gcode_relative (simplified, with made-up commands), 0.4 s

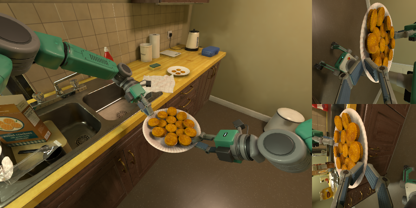R 421 -73 110, 41 68 -61, -32 -52 -79, 4. L 532 119 111, -41 -68 -61, -31 -52 80, 4. Base. Camera 131 16 489, 77 15 -62, 19 -98 0

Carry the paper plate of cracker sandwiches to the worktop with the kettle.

T1 G91 G1 X0.1 Y-0.7 Z-0.1 A0.0 B0.0 C0.0 S0.0
T2 G91 G1 X0.1 Y-0.7 Z0.0 A0.0 B0.0 C0.0 S0.1
M100 (base) 92.7 -50.8 -0.1
